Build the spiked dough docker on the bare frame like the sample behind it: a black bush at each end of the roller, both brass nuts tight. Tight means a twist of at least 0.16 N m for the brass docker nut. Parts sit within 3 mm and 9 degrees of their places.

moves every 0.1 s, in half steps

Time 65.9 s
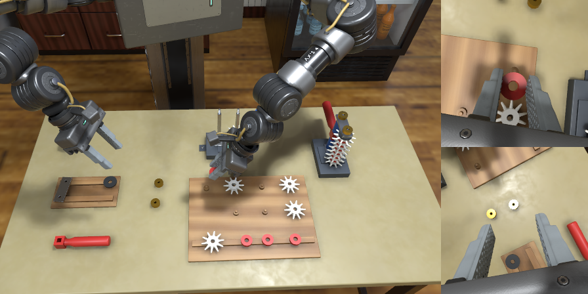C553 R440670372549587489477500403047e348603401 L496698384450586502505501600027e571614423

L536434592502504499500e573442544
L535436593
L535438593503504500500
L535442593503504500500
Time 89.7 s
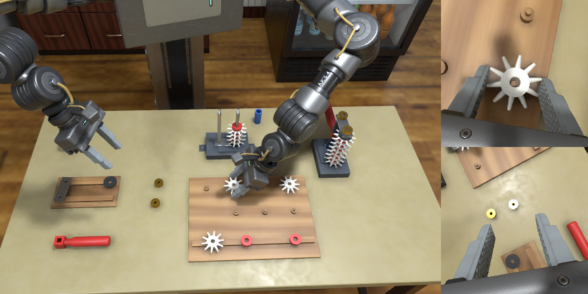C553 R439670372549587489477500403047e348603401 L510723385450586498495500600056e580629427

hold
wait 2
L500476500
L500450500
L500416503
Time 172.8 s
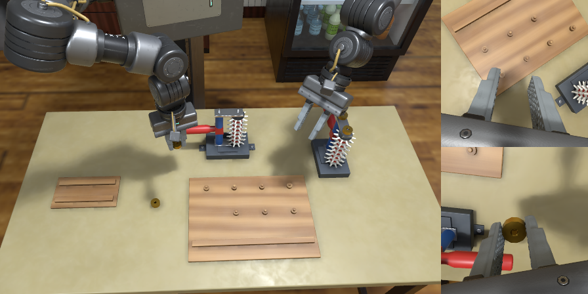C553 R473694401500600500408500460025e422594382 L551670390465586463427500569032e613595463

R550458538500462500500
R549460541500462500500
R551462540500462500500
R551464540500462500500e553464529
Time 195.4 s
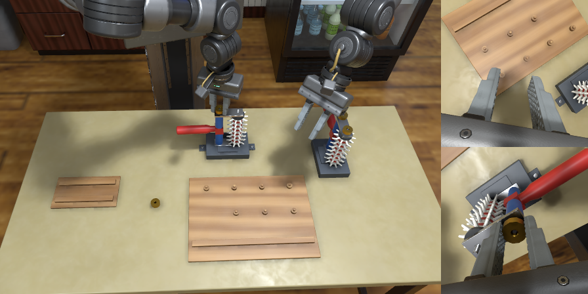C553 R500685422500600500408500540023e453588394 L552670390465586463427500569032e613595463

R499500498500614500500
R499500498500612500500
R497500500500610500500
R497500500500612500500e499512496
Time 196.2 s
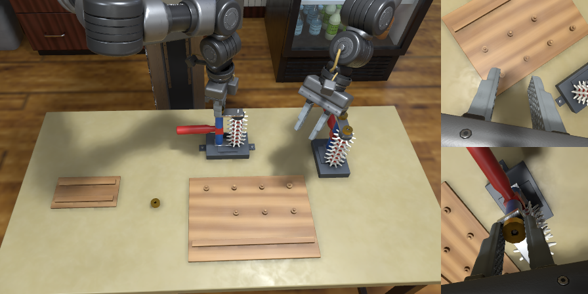C553 R500685422500600500536500593023e452594392 L552670390465586463427500569032e613595463

R498500501500528500500
hold
hold
R497500500500492500515
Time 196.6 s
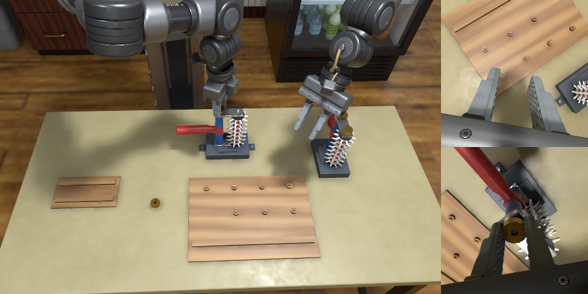C553 R500685422500600500541500591023e452595391 L552670390465586463427500569032e613595463

R497500500500478500510
R497500500500444500500e502486506
R500500500500412500500
R500500500500394500500
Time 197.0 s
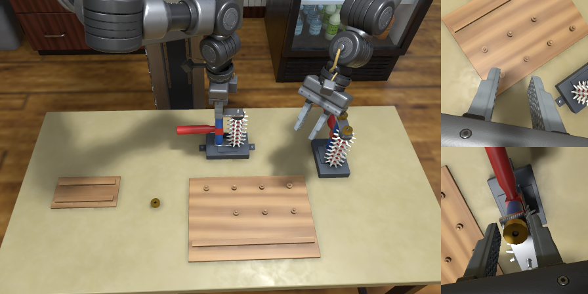C553 R500685422500600500498500600033e452593392 L551670390465586463427500569032e613595463

R501498502500390500500
R500498500500388500500e501478509
R498500501500388500500
R498500501500388500500
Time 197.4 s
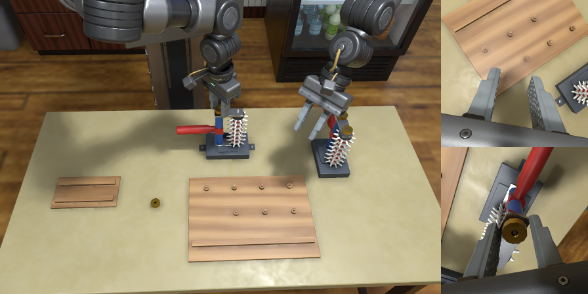C553 R500685422500600500428500569033e453589394 L551670390465586463427500569032e613595463

R500500500500390500500
R502500499500390500500
R500500500500388500500e503478510
R500500500500388500500
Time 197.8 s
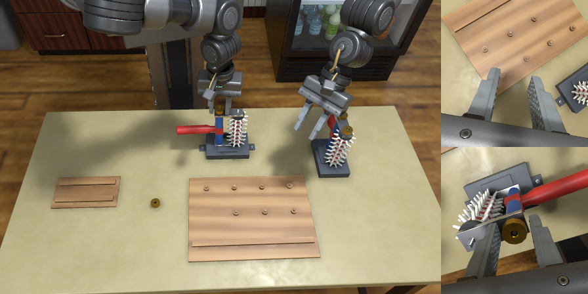C553 R500685422500600500400500499033e453587395 L552670390465586463427500569032e613595463

R498498501500388500500
R500498500500390500500
R500500500500390500500
R500500500502390499500e503482510
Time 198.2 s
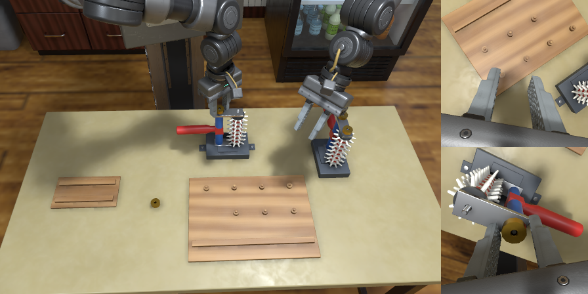C553 R500685422500600500429500429033e454584397 L551670390465586463427500569032e613595463

R500500500502388499500
R500498500499388498500
R500500500499388498500
R500500500500390500500
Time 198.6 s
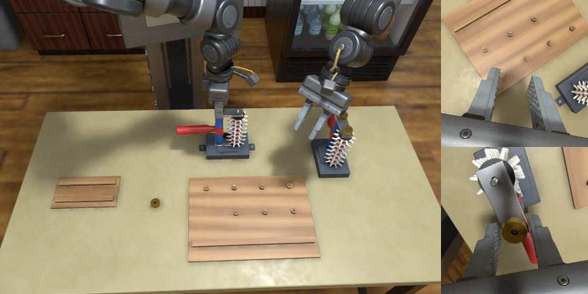C553 R500685422500600500499500400033e455580399 L551670390465586463427500569032e613595463

R500500500500390500500e504482512
R500500500500388500500
R498498501500390500500
R498500501500390500500
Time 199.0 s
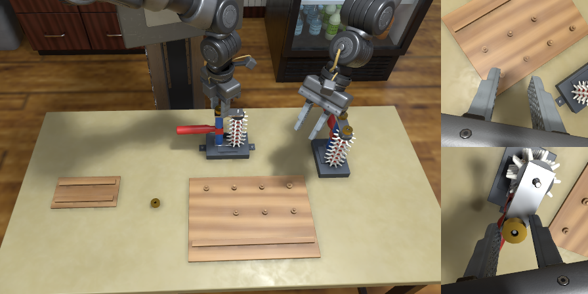C553 R500685423500600500569500428033e456577401 L552670390465586463427500569032e613595463

R498500501500388500500e505482514
R499500498500388500500
R500498500500396500500
R500500500500434500500
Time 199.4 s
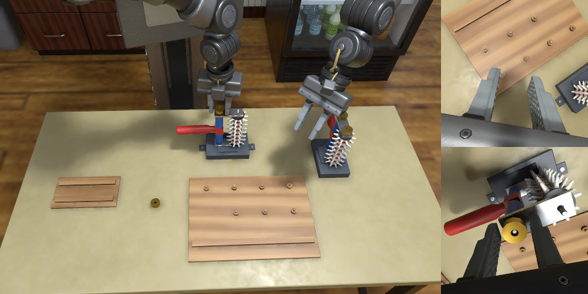C553 R500685422500600500600500493033e457574404 L552670390465586463427500569032e613595463

R500500500500472500500
hold
hold
R498500501500544500467e499502498
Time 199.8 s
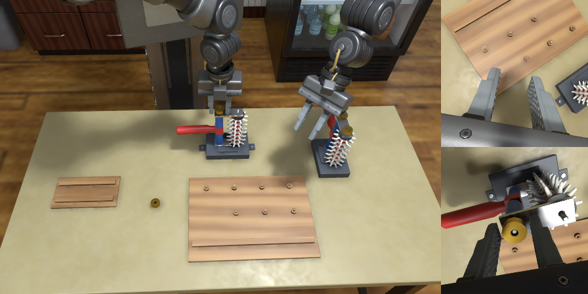C553 R500685422500600500600500497033e457574404 L551670390465586463427500569032e613595463

R498500501500588500500
R500500500500612500500
R499500498500612500500
R499500498500612500500e492512486
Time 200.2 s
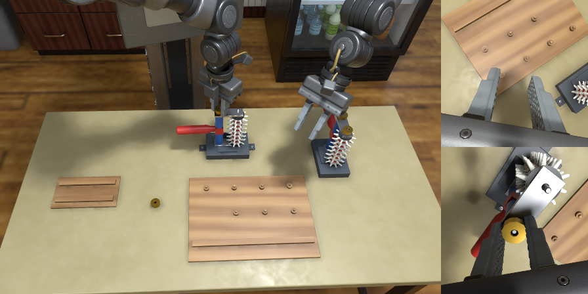C553 R500685422500600500570500429023e456576402 L552670390465586463427500569032e613595463

R498500501500612500500
R500500500500612500500
R500500500500614500500
R500500500500614500500e495512489
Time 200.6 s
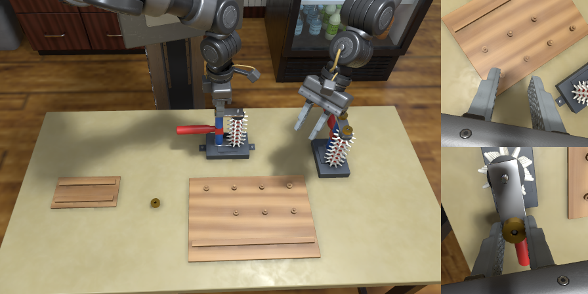C553 R500685422500600500499500400023e455580399 L551670390465586463427500569032e613595463

R500500500500612500500
R500500500500612500500
R500500500500612500500
R500500500500612500500e496514491
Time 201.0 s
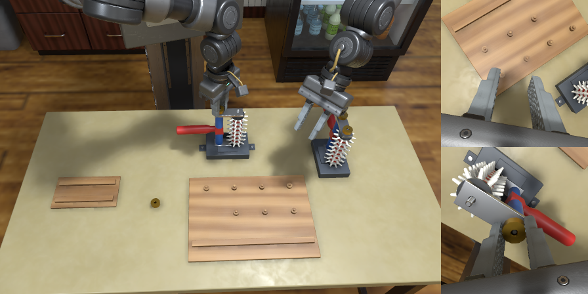C553 R500685422500600500429500430023e454583397 L551670390465586463427500569032e613595463

R500500500500612500500
R500500500500612500500
R499500498500614500500
R499500498500614500500e497512492
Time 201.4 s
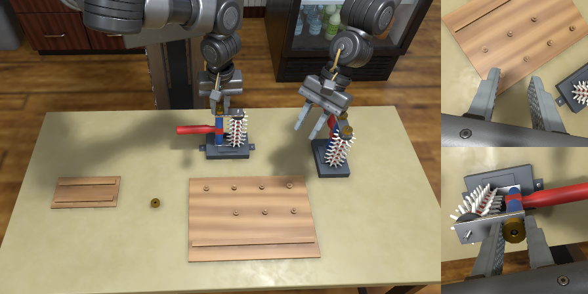C553 R500685422500600500400500501023e453587395 L552670390465586463427500569032e613595463

R499500498500612500500
R499500498500614500500
R499500498500612500500
R499500498500612500500e498514494
